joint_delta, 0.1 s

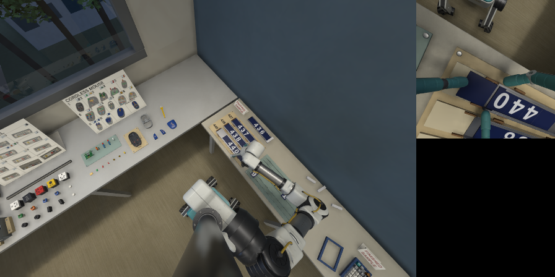R joints 55 23 -95 116 50 -77 15, 393 91 7, 3 19 -98, 17 97 19, 61, tips 0 -37 184, 32 18 184, -32 19 183. Torso joints 454. Base. Camera 19 33 1145, 26 25 -93, 69 -72 0

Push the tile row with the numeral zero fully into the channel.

R502510502514501497501499t500502500i501500500m500501501 B500500500
